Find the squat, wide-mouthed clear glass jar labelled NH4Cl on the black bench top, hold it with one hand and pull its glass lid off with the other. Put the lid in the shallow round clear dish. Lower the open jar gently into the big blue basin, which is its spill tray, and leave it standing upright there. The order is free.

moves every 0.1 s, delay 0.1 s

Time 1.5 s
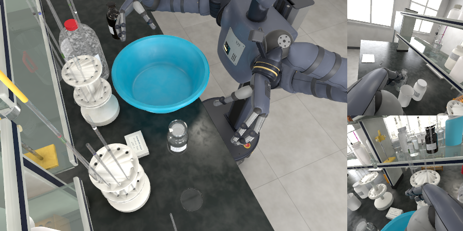C560 R471657428536562430410502456096t515488623i521606624m504606625r487607622l472604602e478692521 L534637325426563475473507596096t515512623i521394624m504394625r487393622l472396602e636634341

hold
Re501494507
Re503486517
Re505480523
Re506478524
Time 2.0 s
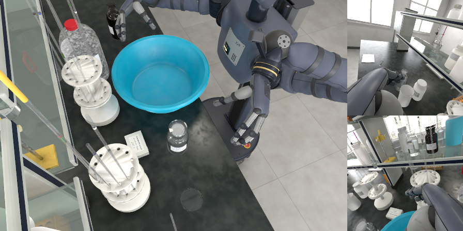C560 R470657428536562430410502456096t515488623i521606624m504606625r487607622l472604602e479686528 L534637325426563475473507596096t515512623i521394624m504394625r487393622l472396602e636634341

Re507478522 Le500501501
Re508478520
Re508478517
Re507484514
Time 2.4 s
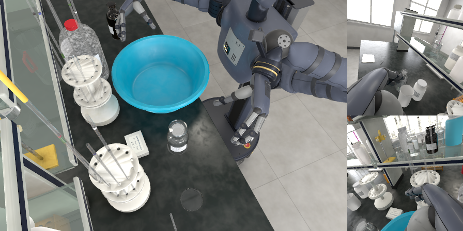C560 R470657428536562430410502456096t515488623i521606624m504606625r487607622l472604602e482676536 L534637325426563475473507596096t515512623i521394624m504394625r487393622l472396602e636634341

hold
hold
hold
hold
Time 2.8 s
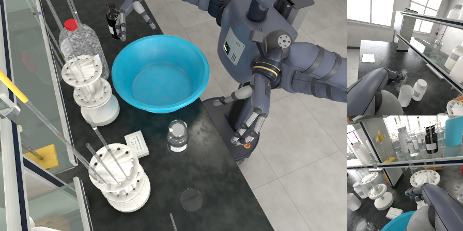C560 R470657428536562430410502456096t515488623i521606624m504606625r487607622l472604602e483675538 L534637325426563475473507596096t515512623i521394624m504394625r487393622l472396602e636634341

Rr500499500
Ri501500500m501500500r500482501l500495503
Ri502500500r501452490l503467506
Ri502500500m502500500r502438461l507440489
Rr502457450l507443460
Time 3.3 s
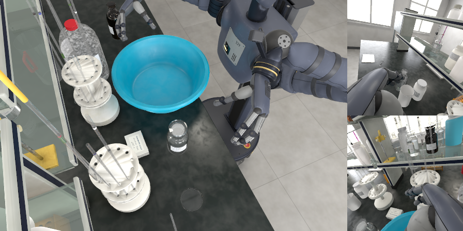C560 R470657428536562430410502456096t515488623i523605624m505606625r488570617l474582609e483675538 L534637325426563475473507596096t515512623i521394624m504394625r487393622l472396602e636634341

Rl502472455
Rr501498481
Rl500502489
Rr500500495
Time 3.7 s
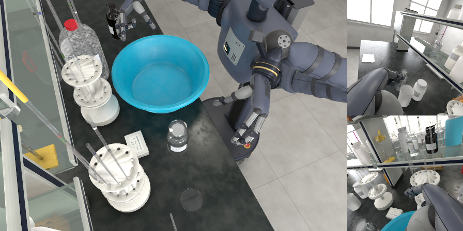C560 R471657428536562430410502456096t515488623i523606624m506606625r490540569l478539563e483675538 L534637325426563475473507596096t515512623i521394624m504394625r487393622l472396602e636634341

Lr500501500
Li501500500m501500500r500518501l500505503
Li502500500r501547490l503533506
Li502500500m502500500r502562461l507560489
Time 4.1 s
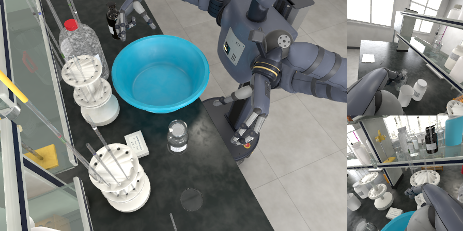C560 R470657428536562430410502456096t515488623i523606624m506606625r490540566l478539560e483675538 L534637325426563475473507596096t515512623i522395624m504394625r487405623l472399604e636634341

Lr502543450l507557460
Lr501517458l502528455
Lr501502481
Ll500498489
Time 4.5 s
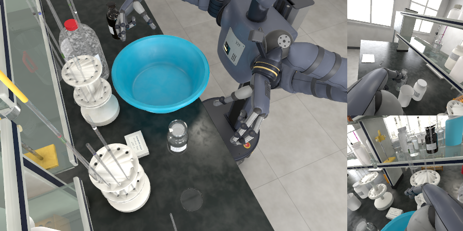C560 R470657428536562430410502456096t515488623i523606624m506606625r490540566l478539560e483675538 L534637325426563475473507596096t515512623i523394624m506394625r490460570l478462566e636634341

Rt500503501i500494501m500497500 L499500500t500497501i500502501m500503500r500500498
R502502497t500511501i500492501m500489500 L493504500500504499500t500495501i500505501m500502500r500500498l501500497
R504505493500501500500t500510501i501493501 L485508500500510499500t500498501i500502501m500502500r500500499l501500499
R507509488501502500500t500506500i501496500m500495500 L478513498500514498500
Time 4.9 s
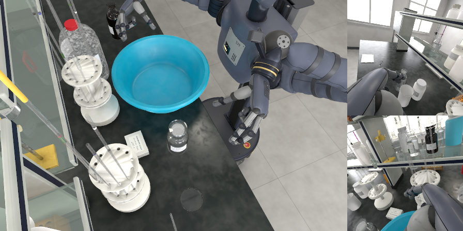C560 R471657427536562430410502456089t515495625i523598625m506599625r490540566l478539560e483675537 L532638325426563478478508597096t515508624i523398625m506396625r490460566l479461560e635636339

R510512484501502501500t500502500i500497500m500499500l501500499 L475516498500516497500
R512515480501502501500m500499500 L474516499500517498500
R513517477502502501500 L475516500500517498500
R514518476502503501500 L476517500500517498500
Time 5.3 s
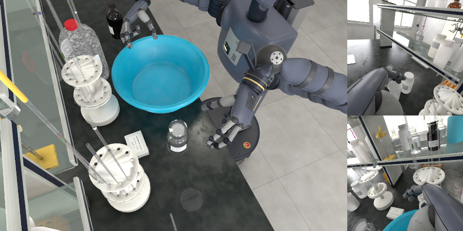C560 R475663419533563430409502459082t515499624i524595625m506596625r490540566l479539559e481675532 L520645325425566496503508600096t515510624i523397625m506396625r490460566l479461560e631641333

R514518475501503501500e494497482 L477518501500517498500
R515519475501503501500t500499500 L479519502499517497500
R515518476501503501500 L480519504499517497500
R515518476502503500500 L482520505500517498500
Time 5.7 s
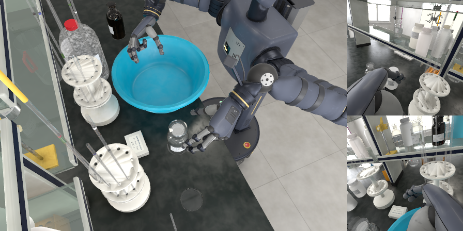C560 R481672408529565430407502463082t515498624i523595625m506595625r490540566l479539559e478674522 L511654327430570515529509595096t515510624i523397625m506396625r490460566l479461560e627647328

R514518476502503500500 L485521506500517498500
R514519475501502501500 L488522506500517498500
R514519475501502501500 L489523507500517498500
R515518476502503501500 L491523508500517498500
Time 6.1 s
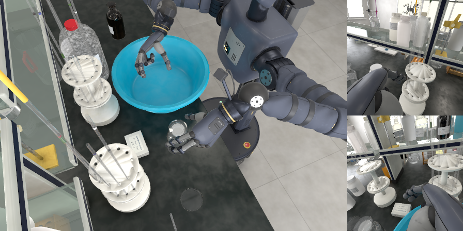C560 R487680397525567430406502467082t515498624i523595625m506595625r490540566l479539559e475675510 L504663330439572532553507585096t515510624i523397625m506396625r490460566l479461560e624653324

R515518476502503501500 L494523508500517497500
R514519476501503501500 L496523508500517497500
R514519476501503501500 L498524509500517497500
R514518476501503501500 L500524510500516498500
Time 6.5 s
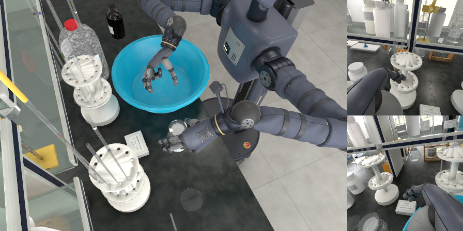C560 R493688386521569431404501471082t515498624i523595625m506595625r490540566l479539559e475676496 L502674335452575546573505568096t515510624i523397625m506396625r490460566l479461560e622658321

R515518476501503501500 L502524510500517498500
R514518476502503501500 L504523510500517497500
R513517477502503501500 L505523510500517497500
R512515481 L506524510500517497500
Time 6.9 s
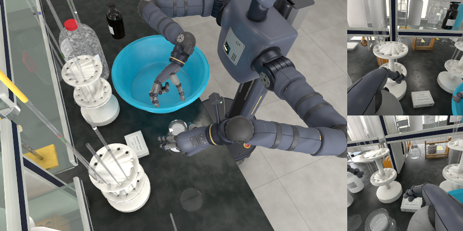C560 R499696375517571432403500476082t515498624i523595625m506595625r490540566l479539559e477678482 L504685339469576556588502547096t515510624i523397625m506396625r490460566l479461560e620663319

R510512485501502500500 L507523509500517498500
R507508489 L506519509499514498500
R504506492500501501500 L505515507499511498500
R502503497 L503508504500506499500
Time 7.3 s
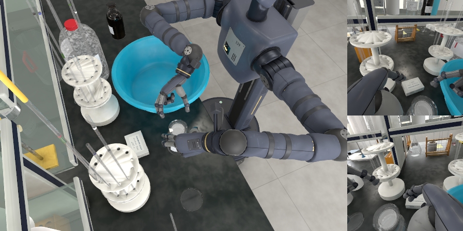C560 R503701368516572432402500478082t515498624i523595625m506595625r490540566l479539559e479679474 L508694343485578561597499525096t515510624i523397625m506396625r490460566l479461560e618665318

L501503502500502500500
hold
hold
R502509494t500503500i500497500m500497500 L499508506t500495501i500503500m500503500
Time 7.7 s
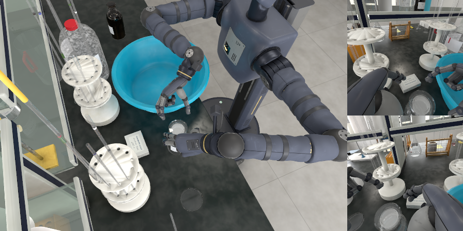C560 R503702368515572432402500478082t515498624i523595625m506595625r490540566l479539559e479679474 L508696344487578562598499522096t515510624i523397625m506396625r490460566l479461560e618665318

R503518488t500505500i500495500m500495500 L497516513t500493500i500505500m500505500
R503523484m500495500 L496521516t500494500i501505500m500505500
R504524483t500504500i500495500m500495500 L496522517t500496500i501505500m500505500
R504520485t500504500i500495500m500495500 L497520516t500494500i500505500m500505500
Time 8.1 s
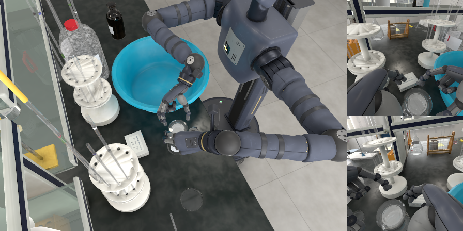C560 R504710362515572432402500478073t515503625i523590625m506590625r490540566l479539559e482684469 L507703350488578561598498522086t515503624i524403625m506401625r490460566l479461560e616664318

R504515487t500504500i500495500m500495500 L498516513i500505500m500505500
R502510491t500504500i500495500m500495500 L499510508t500495500i500505500m500505500
R501506495t500504500i500495500m500495500 L499506505t500495500i500501500m500505500
Rt500504500i501496500m500495500 L500504504t500495500i501500500m500505500
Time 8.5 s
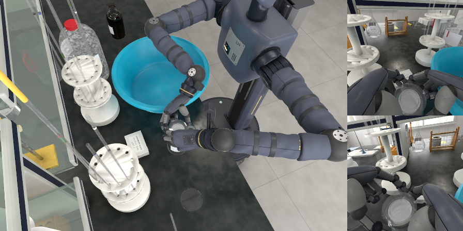C560 R505716357515572432402500479061t515507624i522583625m506584625r490540566l479539559e483687465 L506709354487578561597499522074t515497624i523407625m506408625r490460566l479461560e615664318

R501500499t500504500i502496500m500495500 Lt500495500m500505500
Rt500504500i502500500m500495500 Lt500496500m501500500
Rt500504500m500495500 Lt500496500
Rt500504500m501500500 Lt500499500i502502500m500501500
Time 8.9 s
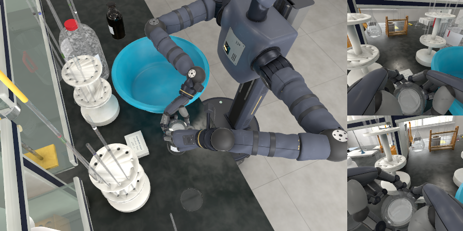C560 R505717357514572432402500479053t515512625i522581625m506580626r490540566l479539559e483687465 L506710354486578561597499523068t515491624i522407625m506409625r490460566l479461560e615664318

Rt500506500i501497500m500497499 Lt500493500i501506501m500505500r500500499l500500499
Rt501519497i501490499m500490497r500500497l500500498 Lt500492500m500506500r500500498l500500498
Rt502531493i500483498m499484496 Lt500490500i501507501m500506500r500500497l500500497
Rt503534491i500482497m499483495r500500497l501500497
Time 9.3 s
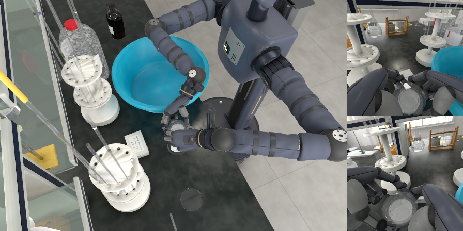C560 R505717357514572432402500479049t515515624i522580625m507578625r490540564l479539558e484687465 L506710354486578561597499523063t515488624i522409625m506411625r490460564l479460558e615664318

Rt503535490i500480496m499481495r500500497 L501500503i501507500m500506499r500499498l500500498
Rl501501498 L501499503t501492499
Rr500500497l500500498 L500498503t501491499i501507500r500499499
Rl500500498 L500497503t501489499i501510501
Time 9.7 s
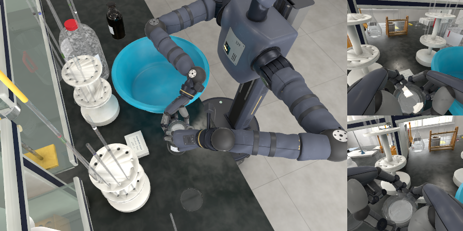C560 R505717357514572432402499480048t516516624i522580625m506578625r490540561l479540555e484687465 L506709354486578561597499523059t515487624i522408625m506417624r490459562l478460556e615664318

Rr500501497l500500498 L500496503t501488499i501512501m500502501r500500499
L501495502t502487498i502513500m500503500
Rr500501498l500501498 L501494502t502486498m500504500l500499499
L500494502t502487498i501513500m501506499r500499499
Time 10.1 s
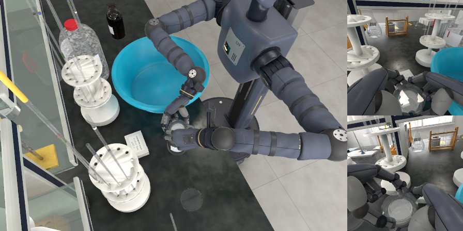C560 R505717357514572432402499479048t515515624i523579625m506577625r490541558l479540553e484687465 L506707354486578561597499523052t515482624i523411625m506418625r490459561l478460556e615663318

R501499499 L500494502t502486498i499515499m500507499
Rt503535490r500501499l500501499 L500492501t502485498i499515499l501500499
L501490500t502483497i499516499m500506499r500500499
L502486497t503481496i499517499
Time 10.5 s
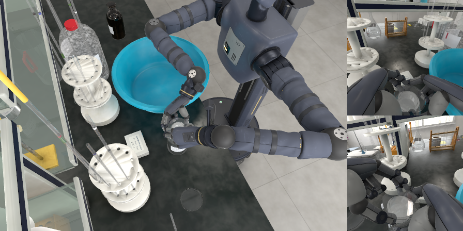C560 R505717357514572432402499479048t515515624i523579625m506577625r490542557l478542551e484687465 L506704355487578561598499522049t515481624i524413625m506423624r490458560l479460554e615662318

Rr499501499 L502483492t503479496i498518499m501504500
L503482485t503478495m501505499r500500499l500500499
L505485482t503477495i498519499
L504491488
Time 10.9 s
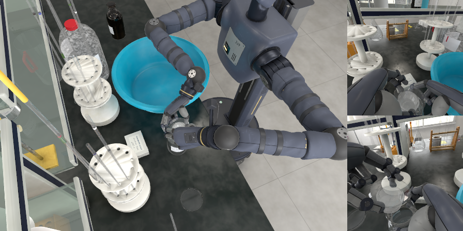C560 R505717357515572432402500479048t515515624i523579625m506578625r490542556l478542551e484687465 L507698349487578561598499522048t515481624i524413625m506423625r490459559l479460553e617664319

L502496496t504475494i498521498m500506499r499499499
L500499500
Lt504473493i497522498m500507499r500499499l500499499
L501500499
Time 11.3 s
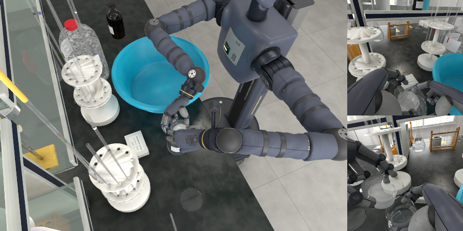C560 R505717357515572432402500478048t515516624i523579625m507578625r490542556l478542551e484687465 L507697348487578561598499522047t515481624i524413625m506424625r490458558l478459553e617664319

L504499491500498500500t504471492i497523497m500508498r500500499
L506498482501496501500t504470491i497524497r500500499
L510500471501493502500
L514503464501489503500t504468490i497525497m501509497r500499499l500500499
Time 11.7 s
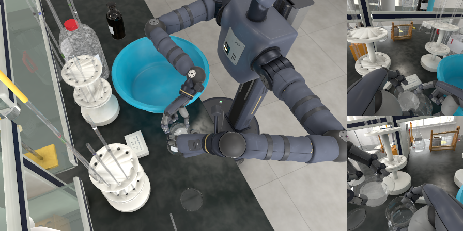C560 R505717357515572432402500478048t515516624i523579625m507578625r490542556l478542551e484687465 L509697340482577561596500528047t515480624i524413625m505424625r490458558l478459552e621670318

L514505465502486503500
Rt505535490r500501500 L513508469502484504500t504467489i498526496m501510497r500500499
L512510474501484504500e511553509
L511511478501484504500e510541511
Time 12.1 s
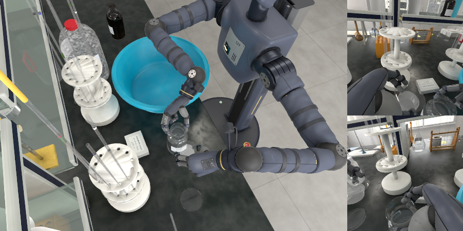C560 R505717357515572432402500478048t515516624i523579625m507578625r490543556l478542551e484687465 L514700326464574557587504549046t516480624i524413625m506424624r490457557l478459551e627695321

L511513480501484503500
L511514481502484504500
L511515481502484504500
L510517481501484504500
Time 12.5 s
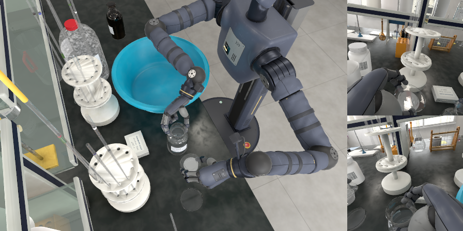C560 R505717357515572432402499478048t515516624i523579625m507578625r490543556l478542551e484687465 L518706316447569548572507569046t516480624i524413625m506424624r490457557l478459551e632710327

L510521481501484504500
L510524481502484504500
L510528481502484504500
R501497500 L510531481502485504500
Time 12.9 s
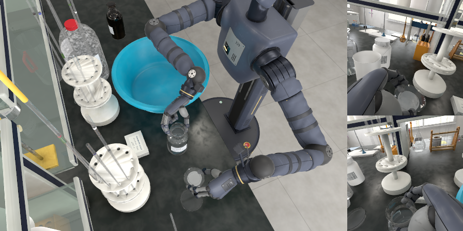C560 R505717357515572432402499478048t515516624i523579625m507578625r490543556l478542551e484687465 L522717307432564535552508585046t516480624i524413625m506424624r490457557l478459551e637722335

R501489500 L510533482501486503500
R500477501500499499500 L509533483501487503500
R499462502 L507525488501490502500
R499451504500498500500 L505516493500494501500
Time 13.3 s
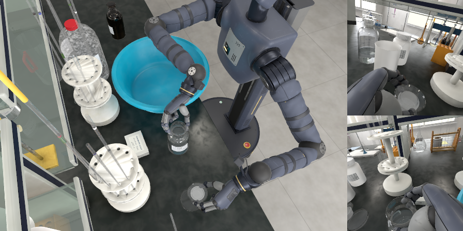C560 R505708357516572433403501477047t515516624i524578625m506577625r490543556l478542551e483682465 L525731299424561523534508594046t516480624i524413625m506424624r490457557l478459551e638731344

R499446504 L503507497500497501500
R499447503499498501500t506535490i498482497m500482495 L501502500t505467489i496526496m500509498r500499499
R499448503499498501500
R498449506500498500500
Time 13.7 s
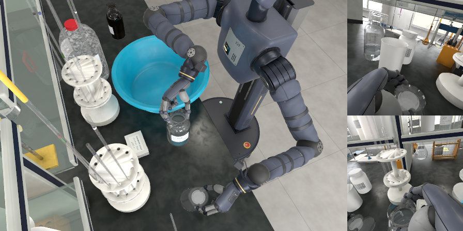C560 R505686358518572433403500474047t516516624i523578625m505577625r490543556l478542551e484670466 L525733297423560521532508595046t517480624i523413625m506425624r490457556l478459551e638733346

R495454517500496500500
R491462531500495500500
R486476543500495500500
R484489550500494500500
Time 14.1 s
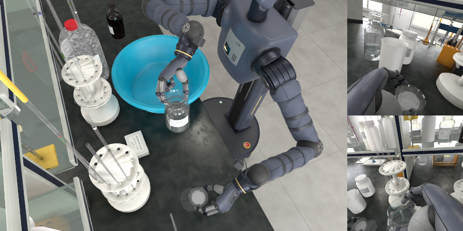C560 R502670369522573435405500468047t517515624i523578625m505577625r490543556l478542551e481663477 L525733297423560521532508595046t517480624i522413625m505425624r490457556l478459551e638733346

R483496552500494500500 Lt502467489m501508498
R484498551501494500500
R484498551501494500500
R484498552501494500500
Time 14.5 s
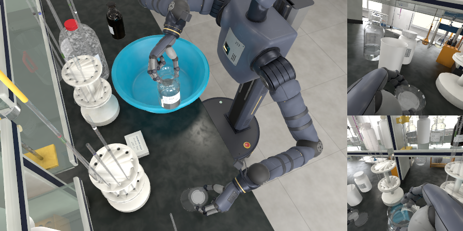C560 R495670392527573438408500460047t517515624i523578625m505577625r490543556l478542551e476668500 L525733298423560521532508594046t516480624i522413625m505425624r490457556l478459551e638733346

R484499552500494500500t503536489i498482496m501483495
R484500551500494500500
R485505550501494500500
R486512547501494500500
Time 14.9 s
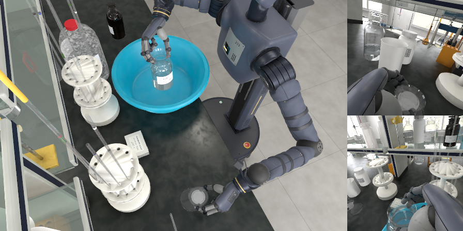C560 R488671415532574441412499452047t516515624i523578625m506577625r490543556l478542551e478675524 L525733298423560521532508594046t516480624i522413625m505425624r490457556l478459551e638733346

R489525536501496500500
R492535525500497500500
R496542513
R499544505 Lt502467489m502508498
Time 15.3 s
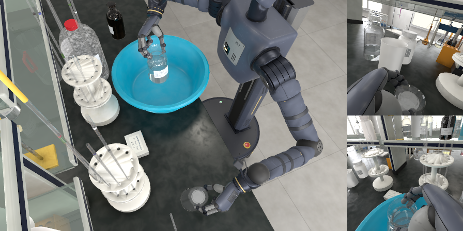C560 R485686427535574443415499448047t515515624i523578625m506577625r490543556l478542551e484686540 L525733298423560521532508594046t516480624i522413625m505425624r490457556l478459551e638733346

R501545501
R500541501
R500531501
R501519501
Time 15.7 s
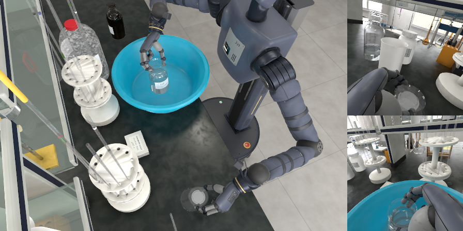C560 R485705427535574443415500448047t515515624i523577625m506577625r490543556l478542551e488695545 L525733298423560521532508594047t516480624i523413625m506424624r490457556l478459551e638733346

R501509501
hold
hold
hold
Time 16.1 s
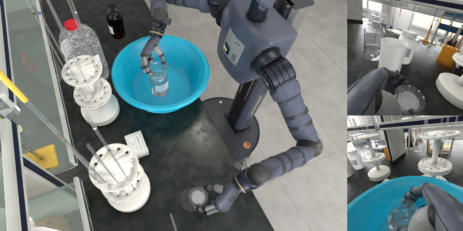C560 R485708427535574443415500448047t515515624i523577625m506577625r490543556l478542551e489697545 L525733298423560521532508594047t516480624i523413625m506424624r490457556l478459551e638733346

hold
hold
R501497501
L502498500
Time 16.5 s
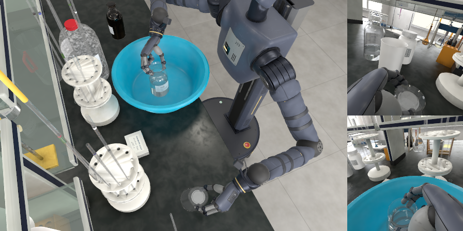C560 R485708427535574443415500448047t515515624i523577625m506577625r490543556l478542551e489696545 L525733298423560521532508595047t516480624i523413625m506424624r490457556l478459551e638733346

R501497501
L501499501
hold
L500501501
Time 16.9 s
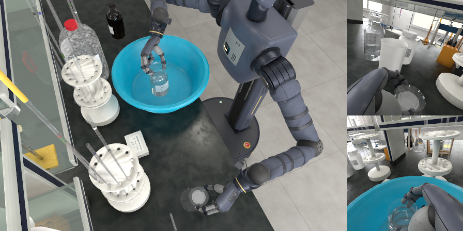C560 R485707427535574443415500448047t515515624i523577625m506577625r490543556l478542551e489696545 L525733298423560521532508595047t515480624i523413625m506424624r490457556l478459551e639733346

R501503501 L497506501500500501500
R501508501 L493512501501500502500
R500511501 L491515502501500503500
R500510501 L491517502
